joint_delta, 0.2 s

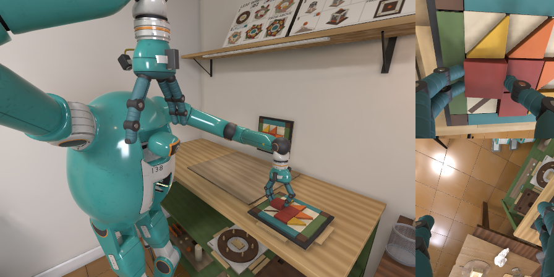R joints 122 84 -70 112 127 -109 -28, 327 -250 451, 0 0 -100, 0 100 0, 126, tips 0 -75 146, 12 74 147, -12 74 147. L joints 61 43 -46 77 -115 88 9, 552 221 51, 7 -7 -100, 88 -47 9, 47, tips 0 32 145, 12 -32 147, -12 -32 147. Torso joints 482. Base. Camera 559 -555 534, -38 88 -28, 92 39 0

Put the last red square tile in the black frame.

L498499499499499497499485t500490498i500509499m500508499
